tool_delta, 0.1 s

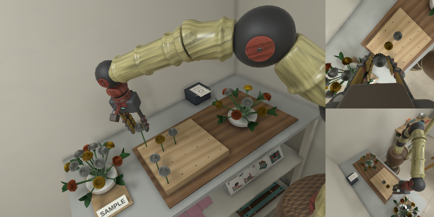R -202 519 611, 5 98 21, 96 1 -26, 43. Base. Camera 761, -12 59 80, 98 20 0

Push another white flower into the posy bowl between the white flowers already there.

R506499473499500500490 B500500500
